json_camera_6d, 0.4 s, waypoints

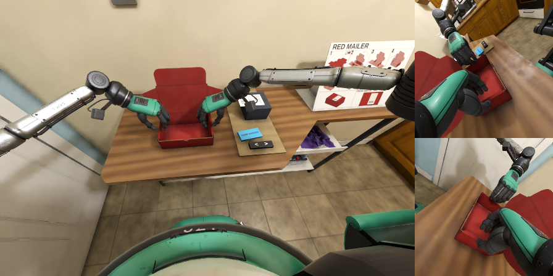R 9 -57 552, -11 59 80, -99 0 -13, 23, tips 14 28 124, 20 65 125, 4 65 125, -12 66 121, -28 68 109. L -190 -43 540, 8 58 81, -99 13 1, 22, tips 15 -28 124, 21 -66 125, 4 -65 125, -12 -66 122, -28 -68 109. Base. Head -6 49. Camera 1327, 1 -58 -81
{"right": {"position": [0.009, -0.057, 0.552], "rotation": [0.073, 0.810, -0.582, -0.992, -0.004, -0.130], "gripper": 0.023, "thumb": [0.014, 0.028, 0.124], "index": [0.020, 0.065, 0.125], "middle": [0.004, 0.065, 0.125], "ring": [-0.012, 0.066, 0.121], "little": [-0.028, 0.068, 0.109]}, "left": {"position": [-0.190, -0.043, 0.540], "rotation": [0.101, 0.804, -0.585, -0.991, 0.131, 0.009], "gripper": 0.022, "thumb": [0.015, -0.028, 0.124], "index": [0.021, -0.066, 0.125], "middle": [0.004, -0.065, 0.125], "ring": [-0.012, -0.066, 0.122], "little": [-0.028, -0.068, 0.109]}, "base": [0.000, 0.000, 0.000], "head": [-0.098, 0.861]}

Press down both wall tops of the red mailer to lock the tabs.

{"right": {"position": [0.009, -0.057, 0.552], "rotation": [0.072, 0.810, -0.582, -0.992, -0.005, -0.130], "gripper": 0.022, "thumb": [0.015, 0.028, 0.124], "index": [0.021, 0.065, 0.125], "middle": [0.004, 0.065, 0.126], "ring": [-0.012, 0.065, 0.122], "little": [-0.028, 0.068, 0.109]}, "left": {"position": [-0.190, -0.043, 0.540], "rotation": [0.101, 0.804, -0.585, -0.991, 0.131, 0.009], "gripper": 0.063, "thumb": [0.015, 0.010, 0.124], "index": [0.015, -0.105, 0.124], "middle": [0.006, -0.043, 0.077], "ring": [-0.010, -0.039, 0.078], "little": [-0.020, -0.037, 0.078]}, "base": [0.000, 0.000, 0.000], "head": [-0.098, 0.861]}
